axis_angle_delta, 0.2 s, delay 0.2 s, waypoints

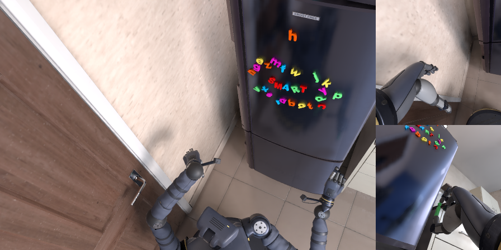R 174 -659 788, 71 -70 -8, 4 -6 100, 24, tips 16 19 107, 16 73 108, 6 43 71, -10 41 63, -21 40 57. L 370 -50 939, 0 0 -100, -100 0 0, 96, tips 15 12 123, 21 -106 124, 4 -106 125, -13 -107 122, -28 -104 102. Camera -251 -124 2397, 50 4 -87, -28 -94 -20

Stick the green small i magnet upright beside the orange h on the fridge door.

right position: 1.5 2.1 9.4; rotation: -0.71 -0.69 0.10 0.8; gripper: 2.3; thumb: 0.0 0.0 -0.1; index: 0.0 -0.1 -0.1; middle: 0.0 0.0 -0.1; little: 0.1 -0.1 -0.1
left position: 0.0 0.0 0.0
